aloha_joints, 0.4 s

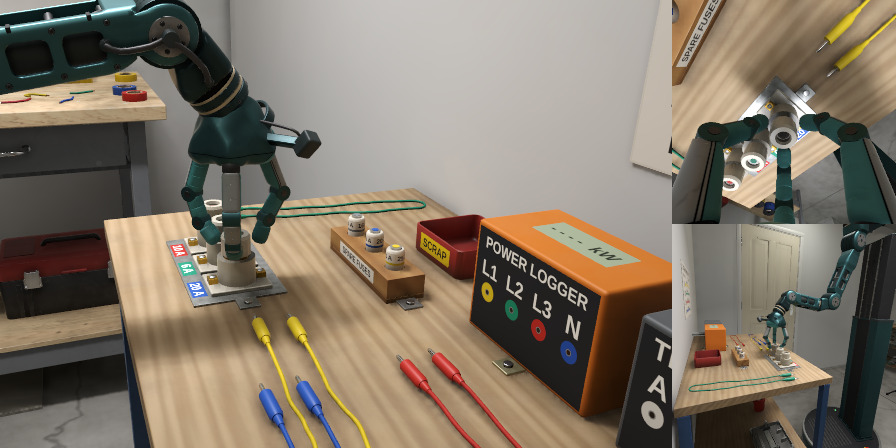R joints -13 14 84 10 -60 165, 518 115 63, 0 0 -100, -90 -43 0, 43, tips 0 -30 153, 26 15 152, -26 15 152. Torso joints 825. Base. Camera 505 -589 347, 17 92 -36, 98 -17 3
[-0.219, 0.252, 1.473, 0.171, -1.045, 2.884, 0.29, 0.000, -0.030, 0.153, 0.026, 0.015, 0.152, -0.026, 0.015, 0.152, 0.825, 0.000, 0.000, 0.000]

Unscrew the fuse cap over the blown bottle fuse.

[-0.219, 0.253, 1.473, 0.172, -1.046, 2.880, 0.22, 0.000, -0.023, 0.153, 0.022, 0.013, 0.152, -0.022, 0.012, 0.152, 0.825, 0.000, 0.000, 0.000]
